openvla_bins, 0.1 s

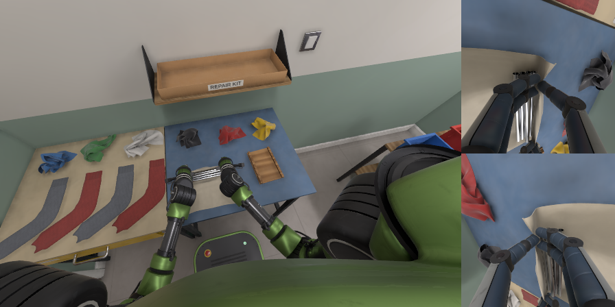R -34 68 870, -11 7 99, 19 98 -5, 0, tips 0 -7 146, 12 5 147, -12 4 147. L -216 105 847, -11 7 99, -20 -98 5, 0, tips 0 7 146, 12 -5 147, -12 -5 147. Base. Camera 1604, 0 -53 -85

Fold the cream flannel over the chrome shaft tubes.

128 130 128 133 127 129 0 128 128 128 128 128 128 128 128 128 129 130 128 133 127 128 0 128 128 128 128 128 128 128 128 128 128 128 128
